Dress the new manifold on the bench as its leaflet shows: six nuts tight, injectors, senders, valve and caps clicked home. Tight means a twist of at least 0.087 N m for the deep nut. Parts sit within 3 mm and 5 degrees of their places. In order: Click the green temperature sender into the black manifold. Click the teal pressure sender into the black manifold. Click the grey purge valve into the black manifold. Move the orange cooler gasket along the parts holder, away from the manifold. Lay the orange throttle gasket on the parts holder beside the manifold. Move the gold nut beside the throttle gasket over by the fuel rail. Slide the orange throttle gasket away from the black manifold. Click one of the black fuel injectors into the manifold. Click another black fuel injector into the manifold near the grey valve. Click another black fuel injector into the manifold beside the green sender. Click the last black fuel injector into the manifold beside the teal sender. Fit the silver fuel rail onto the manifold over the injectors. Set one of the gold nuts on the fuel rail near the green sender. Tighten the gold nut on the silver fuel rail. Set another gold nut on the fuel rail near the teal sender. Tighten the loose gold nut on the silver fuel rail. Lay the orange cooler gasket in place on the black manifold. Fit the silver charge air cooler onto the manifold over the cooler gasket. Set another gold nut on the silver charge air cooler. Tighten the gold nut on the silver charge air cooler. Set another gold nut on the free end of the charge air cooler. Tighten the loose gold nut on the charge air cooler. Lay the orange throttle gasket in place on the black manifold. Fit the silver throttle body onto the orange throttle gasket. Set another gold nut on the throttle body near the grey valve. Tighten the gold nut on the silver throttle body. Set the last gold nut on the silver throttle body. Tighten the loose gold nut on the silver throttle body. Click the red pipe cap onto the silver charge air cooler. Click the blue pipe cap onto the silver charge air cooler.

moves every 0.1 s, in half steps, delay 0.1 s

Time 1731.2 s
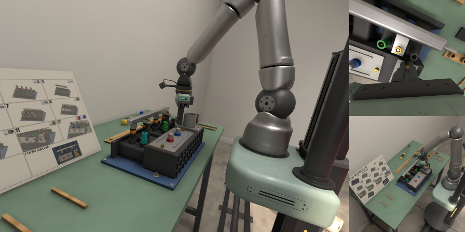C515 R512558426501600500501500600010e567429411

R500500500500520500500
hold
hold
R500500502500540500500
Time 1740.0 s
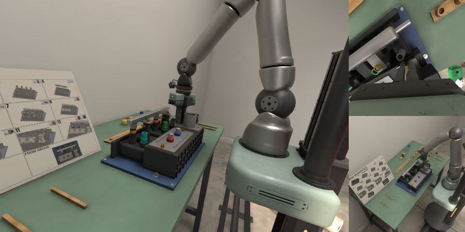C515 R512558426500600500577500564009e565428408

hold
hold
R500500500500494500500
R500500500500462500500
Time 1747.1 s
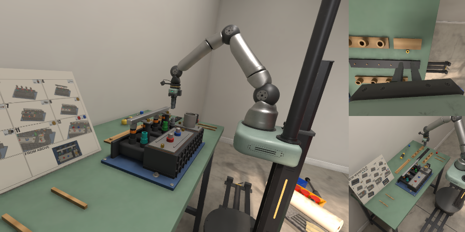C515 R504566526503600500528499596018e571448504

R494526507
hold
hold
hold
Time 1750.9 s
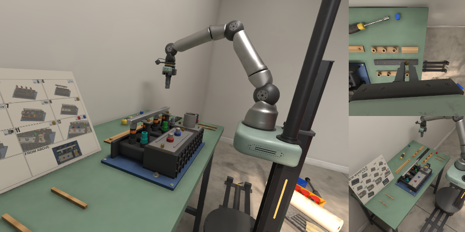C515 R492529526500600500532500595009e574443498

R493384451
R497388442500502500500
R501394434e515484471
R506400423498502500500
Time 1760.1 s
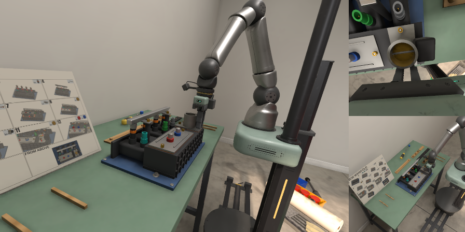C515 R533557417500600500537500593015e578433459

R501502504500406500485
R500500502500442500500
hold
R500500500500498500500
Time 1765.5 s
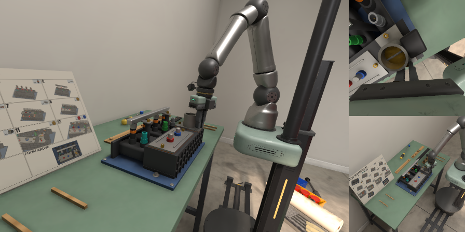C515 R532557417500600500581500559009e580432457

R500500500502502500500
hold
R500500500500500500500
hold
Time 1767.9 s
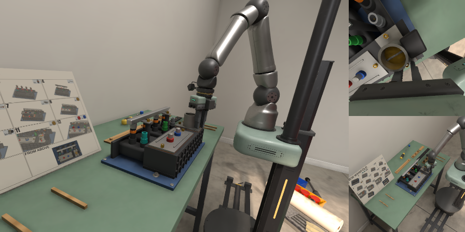C515 R532557417500600500581500559019e580432456

R502500500500460500500
R502500500500418500500e489502520
R501500502500402500500
R501502504500400500500
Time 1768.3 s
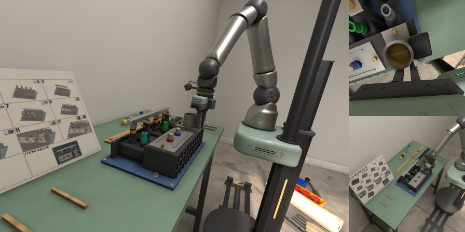C515 R533557417500600500554500584015e579432458

R501502502500400500500
R500500502500406500485
R500498502500442500500
R500500502500480500500
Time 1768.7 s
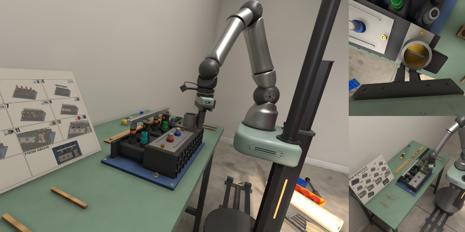C515 R533557418500600500487500599009e577433462

hold
R500500500500508500500
R500500500500542500500
R500500498500580500500e508496485
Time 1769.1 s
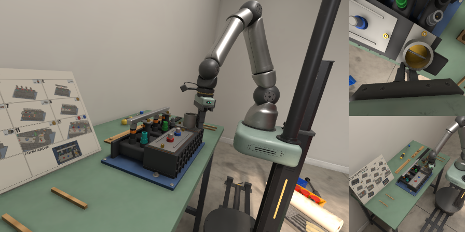C515 R533557418500600500489500599009e576433463

R500500498500598500500
R499500498500602500500
R499500498500602500500
R498500500500594500510
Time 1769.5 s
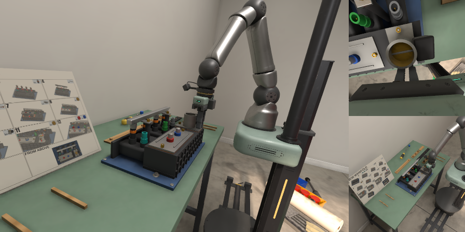C515 R533557417500600500558500581009e579432458

R498500500500558500506
R500500500500512500500
R502500500500460500500
R502500500500420500500
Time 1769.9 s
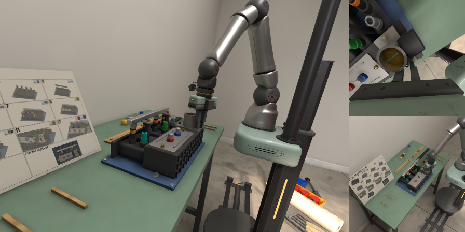C515 R532557417500600500579500561015e580432456

R501500502500402500500
R501500502500398500500e487506528
R500500502500398500500
R499500504500406500485
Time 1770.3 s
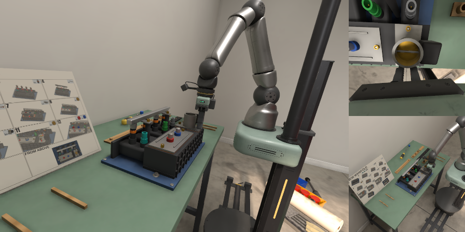C515 R533557417500600500518500598015e578433460

R500500502500442500500
R500500500500480500500
hold
R500500500500508500500
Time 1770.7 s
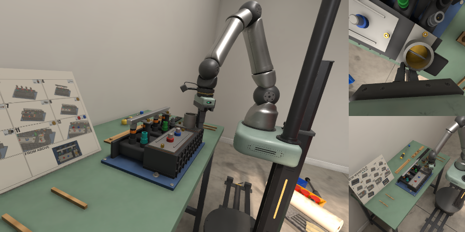C515 R533557418500600500482500598009e576434463

R500500500500544500500
R500500498500582500500
R500500498500598500500
R500500498500600500500
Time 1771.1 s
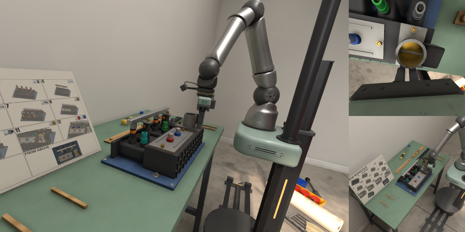C515 R533557417500600500524500597009e578433461

R499500498500600498500
R499500498500594498510
R500500500500558500506
R500500500500514500500
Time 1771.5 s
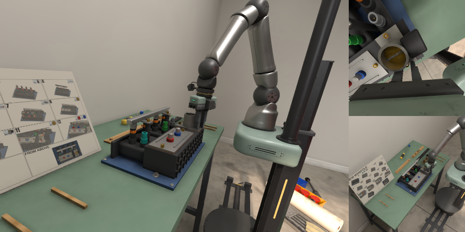C515 R532557417500600500581500559019e580432456

R500500502500460500500e492502515
R500500502500418500500
R501500502500402500500
R504500501500400500500
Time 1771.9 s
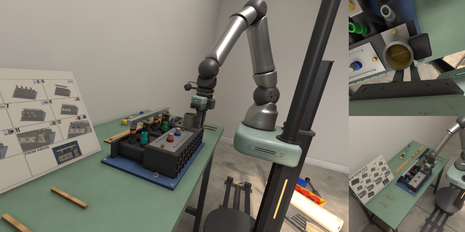C515 R532557417500600500554500584015e579432458

R501502502500398500500
R499500504500406500485
R500500502500442500500
R500500500500480500500
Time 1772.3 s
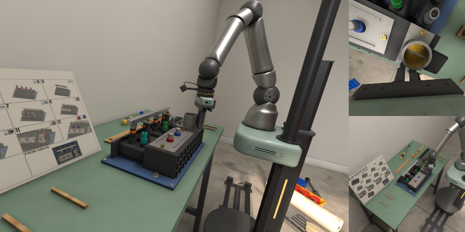C515 R533557418500600500487500599009e577433462

R500500500
hold
hold
R500500500500542500500
R500500498500586500500e508496483
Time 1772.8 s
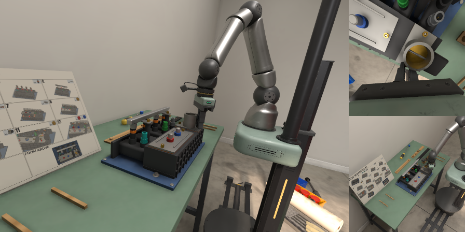C515 R533557418500600500487500599009e576433463

R500500498500600500500
R499500498500600500500
R499500498500602500500
R498500500500594500510
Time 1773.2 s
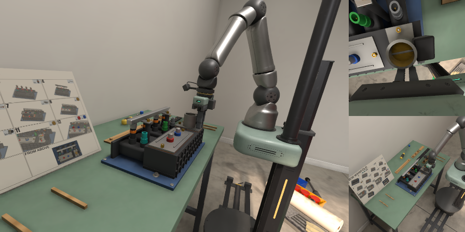C515 R533558417500600500558500581009e578433458

R498500500500558500506
R500500500
R500500500500504500500
R500500500500494500500
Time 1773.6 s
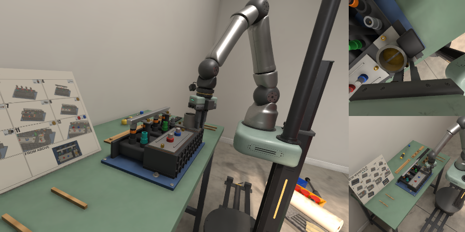C515 R532558417500600500583500556015e580432456

R502500500500456500500
R502500500500418500500
R501500502500402500500
R501500502500400500500e485504527
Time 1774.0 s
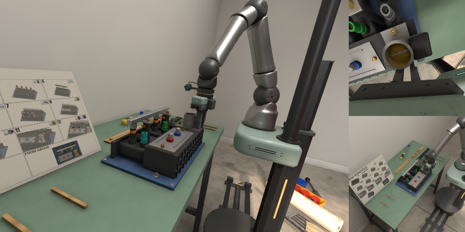C515 R533557417500600500554500584015e579432457

R501500504500398500500
R499500504500406500485
R500500500500442500500
R500500500500480500500
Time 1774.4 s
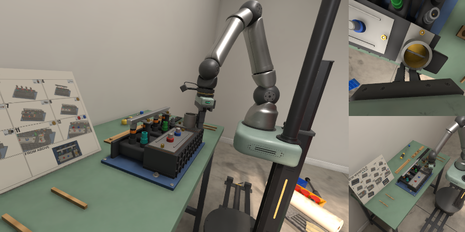C515 R533557418500600500486500599009e576433463

R500500500
R500500500500508500500
R500500500500544500500
R500500498500580500500
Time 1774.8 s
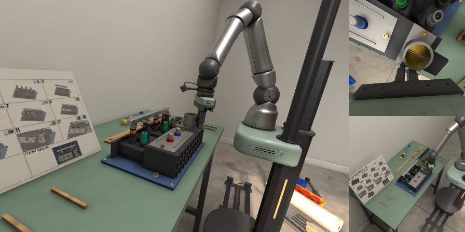C515 R533557418500600500489500599009e576433463

R500500498500598500500
R499500498500602500500
R499500498500602500500
R498500500500594500510
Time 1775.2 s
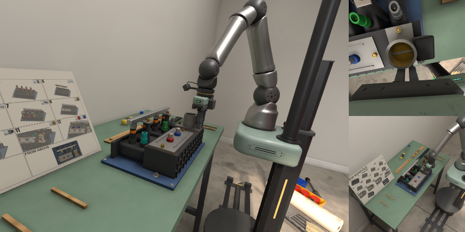C515 R533557417500600500559500581009e579432458

R498500500500558500506
R500500500500512500500
R502500500500460500500e494502515
R502500500500418500500
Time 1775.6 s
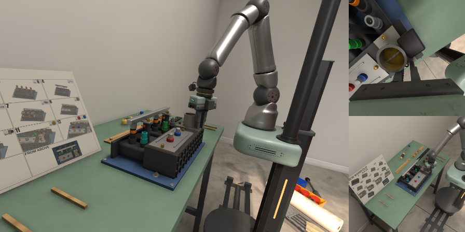C515 R533558417500600500580500561015e580432455

R501500502500402500500
R501500502500398500500
R501502502500398500500
R500502502500406500485
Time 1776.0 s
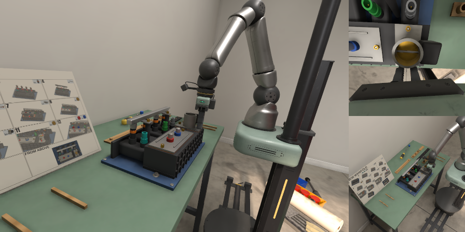C515 R533558417500600500518500598015e578433460

R500500502500442500500
R500498500500480500500
hold
R500498500500508500500
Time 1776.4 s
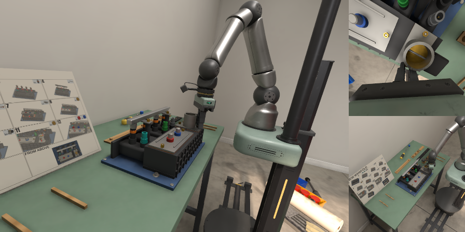C515 R533558418500600500482500598009e576433463

R500500500500544500500
R499500498500582500500
R499500498500598500500e508496481
R499500498500600500500
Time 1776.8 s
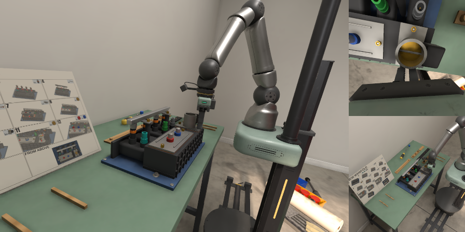C515 R533558417500600500524500597009e577433460

R498500500500600500500
R498500500500594500510
R498500500500560500506
R500498500500514500500
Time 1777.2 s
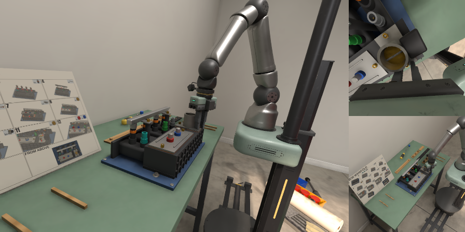C515 R533558417500600500581500559016e579432456

R502500500500460500500
R501500502500418500500
R501500502500400500500
R501500502500398500500e488506526
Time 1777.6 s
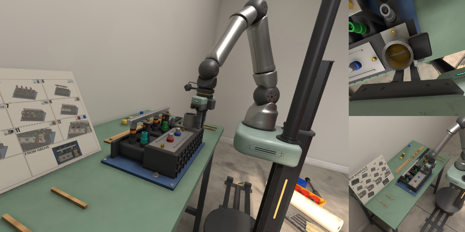C515 R533558417500600500554500584015e579432457

R500500502500400500500
R500500502500406500485
R500500500500442500500
R500500502500480500500
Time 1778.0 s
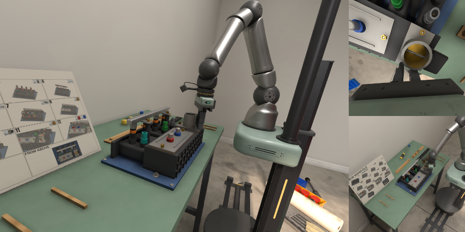C515 R533558418500600500486500599009e577433462

R500500500
R500500500500508500500
R500502500500544500500
R500502498500580500500
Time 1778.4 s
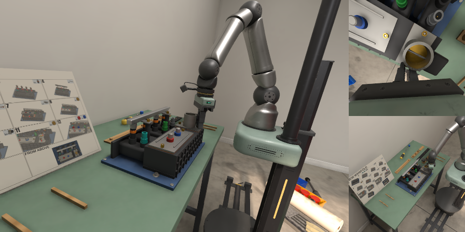C515 R533558418500600500489500599009e576434463

R500502498500598500500
R499502498500602500500
R499502498500602500500
R498502500500594500510e505498487
